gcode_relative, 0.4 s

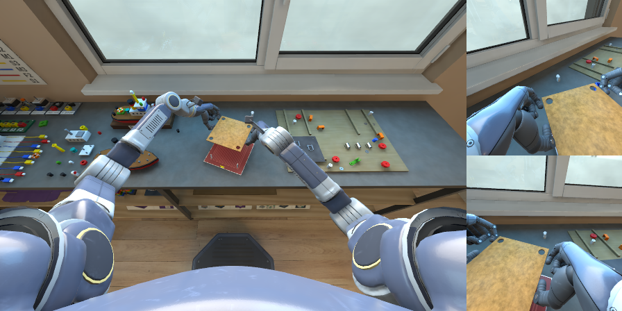R 553 -69 78, 22 48 -85, 91 -41 1, 19, tips 16 23 106, 17 71 107, 6 44 74, -10 40 66, -22 39 60. L 629 74 78, -19 -49 -85, -93 36 0, 20, tips 17 -22 105, 17 -72 108, 6 -43 74, -10 -40 66, -21 -39 60. Base. Head 0 57. Camera 104 0 630, 54 0 -84, 0 -100 0

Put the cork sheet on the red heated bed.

T1 G91 G1 X-7.7 Y0.4 Z-5.3 A0.0 B0.0 C0.0 S19.8
T2 G91 G1 X-9.0 Y0.8 Z-5.2 A0.0 B0.0 C0.0 S21.5
M100 (base) 0.0 -0.3 0.0
